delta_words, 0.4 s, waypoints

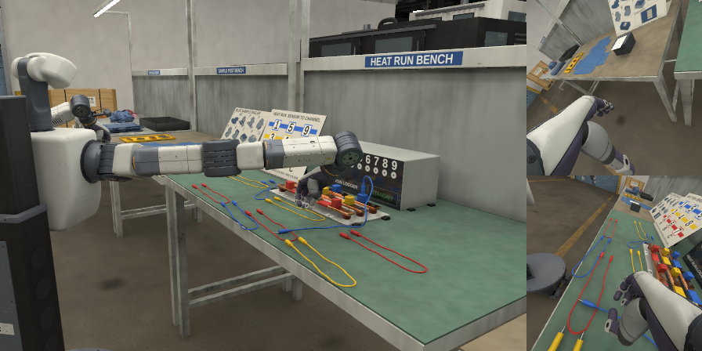R 109 365 1108, -30 94 -16, -33 5 94, 6, tips 17 32 106, 18 63 108, 6 43 74, -10 40 66, -21 39 59. L -680 308 1723, 0 100 0, -16 0 -99, 96, tips 15 12 123, 21 -106 124, 4 -106 125, -13 -107 122, -28 -104 102. Base. Camera 1252, 0 23 97, 100 0 0

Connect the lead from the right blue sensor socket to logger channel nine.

R left 28 down 35 near 15 ccw 2 tipleft 9 open 1t500500500i500500500m500500500r500500500l500500500 L right 0 B500500500
